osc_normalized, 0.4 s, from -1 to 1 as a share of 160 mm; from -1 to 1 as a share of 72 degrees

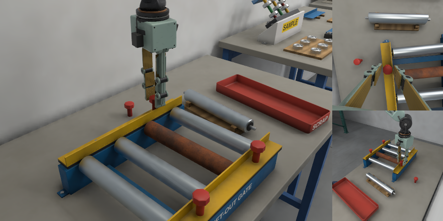R 846 398 151, 0 0 -100, -97 23 0, 47. Base. Camera 224 1004 611, 59 -62 -51, -73 -69 -1

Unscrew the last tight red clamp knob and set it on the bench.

[0.000, 0.000, 0.000, 0.000, 0.001, 0.008, 1.00, 0.000, 0.000, 0.000]
